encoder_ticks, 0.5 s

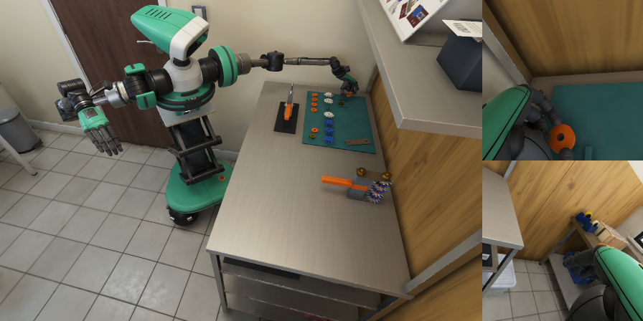R joints 143 111 -91 131 -85 72 -170, 415 -373 252, 30 7 -95, 93 20 31, 96, tips 15 -12 123, 21 106 124, 4 106 125, -13 107 122, -28 104 102. L joints -10 81 33 37 82 -49 23, 340 883 25, 32 -10 -94, -25 -97 1, 16, tips 17 -24 106, 17 -67 107, 6 -44 68, -10 -41 61, -21 -40 54. Torso joints 166. Base. Camera 1179 -293 815, -62 33 -71, 48 88 -1
3680,3315,1008,3534,1078,2871,114,96,15,-12,123,21,106,124,4,106,125,-13,107,122,-28,104,102,1931,2968,2428,2468,2985,1492,2306,16,17,-24,106,17,-67,107,6,-44,68,-10,-41,61,-21,-40,54,166,0,0,2048

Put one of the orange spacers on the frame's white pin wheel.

3655,3328,1043,3545,983,2900,220,96,15,-12,123,21,106,124,4,106,125,-13,107,122,-28,104,102,1899,2918,2808,2649,2707,1236,2323,12,17,-26,106,18,-63,106,6,-44,68,-10,-41,61,-21,-40,55,166,0,0,2048
